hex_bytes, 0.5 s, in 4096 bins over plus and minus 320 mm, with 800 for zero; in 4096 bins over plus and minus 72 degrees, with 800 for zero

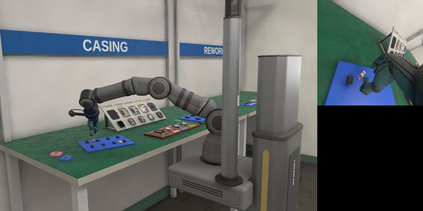R -309 331 1243, 0 100 0, 3 0 100, 21, tips 14 16 90, 14 62 92, 5 36 62. Base. Camera 364, 0 15 99, 100 2 0

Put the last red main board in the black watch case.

8017FD8977FF7FF80EBDC800800800800800800800800800800800800
